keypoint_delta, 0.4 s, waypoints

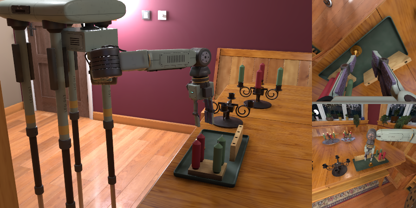R 184 440 1173, 10 99 -6, 87 -6 49, 43. Base. Camera 1324, 0 30 95, 100 0 0

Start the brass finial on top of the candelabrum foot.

R498519470484498499464506527 B500500500
